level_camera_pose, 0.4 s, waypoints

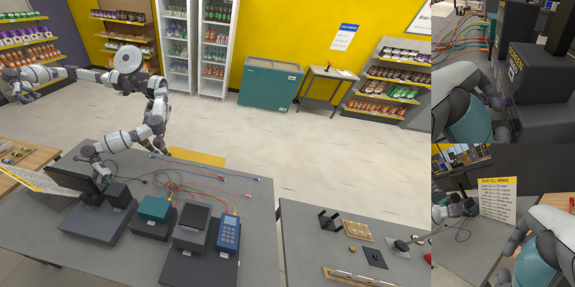R -1287 706 1147, 76 65 7, 8 0 -100, 10, tips 24 36 133, 26 80 135, 9 54 92. L -638 964 576, -5 76 -65, -99 5 14, 15, tips 23 -34 133, 26 -83 135, 9 -56 84. Base. Camera 1013, 6 67 74, 100 -9 0
R178677537576565507508500400010t500500500i500500500m500500500 L341741394495576435401505514015t500500500i500500500m500500500 B500500500

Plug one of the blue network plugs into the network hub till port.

R178676537576565507508500400010i500501500 L344729410495576435401505514013t501499500i500502500m500501507
